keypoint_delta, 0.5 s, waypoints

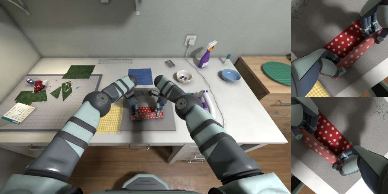R 72 661 370, -16 58 -80, -3 81 59, 5, tips 13 28 103, 18 47 105, 3 46 105, -10 44 102. L -47 662 363, 24 57 -78, 2 -81 -59, 5, tips 12 -27 105, 18 -46 105, 3 -45 106, -10 -46 102. Base. Head 0 52. Camera 815, 0 79 61, 100 0 0

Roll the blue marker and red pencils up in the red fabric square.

R500494496501491494501507506t500496501i500508500m500509500r500510500 L499494495501491495501508507t500503500i500491500m500491500r500491500 B500500500
